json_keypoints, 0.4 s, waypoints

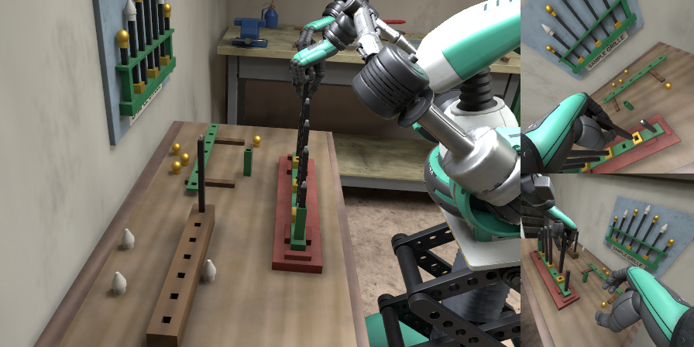R 426 -395 278, 2 42 -91, 84 49 24, 43, tips 15 18 124, 24 75 126, 6 76 125, -10 41 66, -21 39 60. L 455 -136 259, 0 3 -100, -100 -5 0, 2, tips 15 -33 124, 16 -56 126, 6 -45 63, -10 -42 56, -22 -41 51. Base. Camera 497 935 615, 5 -88 -48, -100 -8 5
{"right": {"points": [424.3, -445.5, 387.0, 399.9, -410.2, 270.6, 452.4, -379.7, 285.7], "thumb": [14.9, 17.9, 124.0], "index": [24.0, 75.5, 125.7], "middle": [6.2, 75.5, 125.1], "ring": [-9.7, 40.5, 65.9], "little": [-21.2, 39.0, 59.5]}, "left": {"points": [455.8, -139.5, 379.0, 444.3, -136.9, 259.1, 466.3, -135.9, 259.0], "thumb": [15.3, -33.4, 124.4], "index": [16.0, -55.9, 125.6], "middle": [6.3, -45.1, 63.2], "ring": [-10.4, -42.2, 56.3], "little": [-21.9, -41.5, 51.1]}, "base": [0.0, 0.0, 0.000]}

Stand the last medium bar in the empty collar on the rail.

{"right": {"points": [424.3, -445.2, 387.2, 399.8, -410.0, 270.8, 452.5, -379.3, 286.0], "thumb": [15.0, 17.8, 124.0], "index": [23.9, 75.5, 125.7], "middle": [6.2, 76.1, 125.1], "ring": [-9.8, 40.6, 65.4], "little": [-21.0, 38.9, 59.6]}, "left": {"points": [454.0, -141.0, 352.7, 443.8, -138.9, 232.8, 463.8, -138.1, 232.8], "thumb": [16.2, -42.3, 122.1], "index": [17.2, -46.8, 122.5], "middle": [6.3, -45.2, 63.1], "ring": [-10.7, -42.4, 56.2], "little": [-21.5, -41.5, 51.0]}, "base": [0.1, 0.0, 0.000]}
